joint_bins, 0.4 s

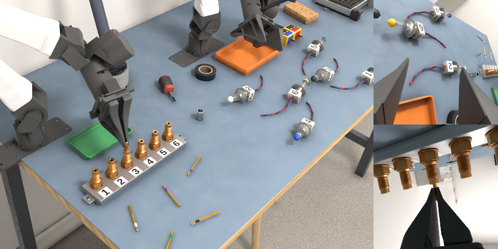R joints 56 -35 153 26 143 49, 274 -195 77, 86 -17 -48, 20 98 1, 4. L joints -64 -7 148 63 28 99, 279 358 106, 71 -56 -42, -31 -79 53, 75. Camera 871 -718 819, -48 59 -65, 74 67 7

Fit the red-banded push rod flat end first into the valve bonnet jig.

128 128 131 128 124 128 150 128 128 128 128 128 128 255
